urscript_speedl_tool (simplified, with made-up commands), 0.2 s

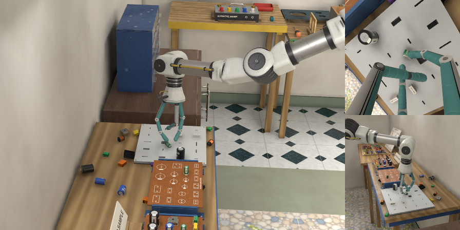R 22 1001 1764, -1 98 -21, -36 19 91, 44, tips 0 46 164, 17 10 200, -17 9 200. Base. Camera 1033, 1 45 89, 100 -2 0

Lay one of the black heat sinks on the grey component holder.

speedl(in_tool([0.003, -0.089, -0.036, -0.73, -0.10, 0.05]), a=5)
rq_move(191)
set_thumb([0.000, 0.000, 0.000])
set_index([0.000, 0.000, 0.000])
set_middle([0.000, 0.000, 0.000])
set_base([0.000, 0.000, 0.00])
